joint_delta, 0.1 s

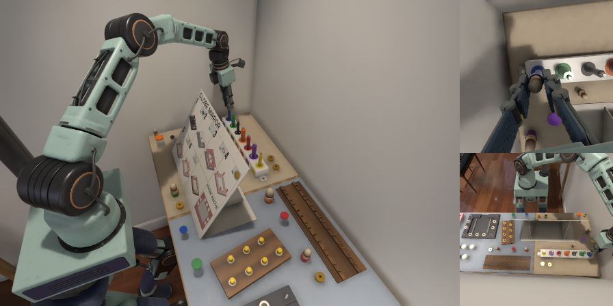R joints -52 56 -20 60 14 57 26, 554 448 125, 18 4 -98, 17 -99 -1, 22. Torso joints 341. Base. Camera 226 -401 714, 26 67 -70, 93 -37 0

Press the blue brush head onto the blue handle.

R502510502499501495500489 B500500500
